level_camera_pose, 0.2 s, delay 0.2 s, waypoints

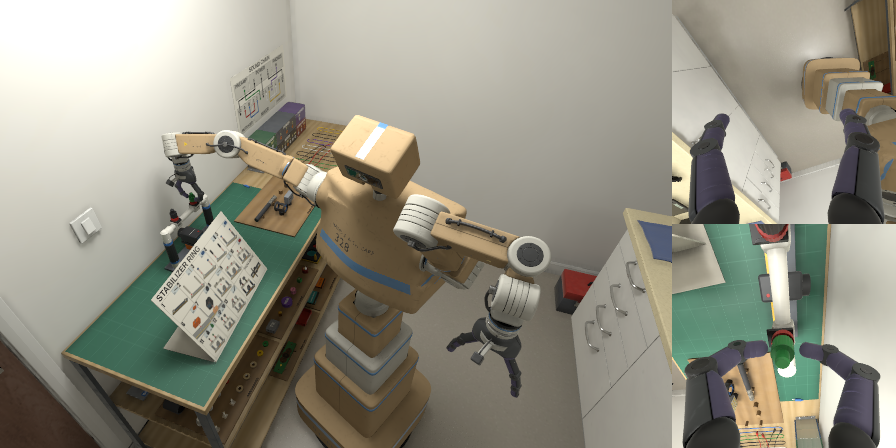R -560 948 1260, 0 100 0, -88 0 47, 33, tips 0 -25 130, 0 24 130. L 318 780 447, 0 100 0, -72 0 69, 126, tips 0 75 146, 0 -74 147. Base. Camera 1164, 1 65 76, 100 -1 0
R360737565500600500412500547033t500500500i500500500 L579695362500600500428500569126t500500500i500500500 B500500500

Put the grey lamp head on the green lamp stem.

R369727571500600500401500516038t500498500i500503500
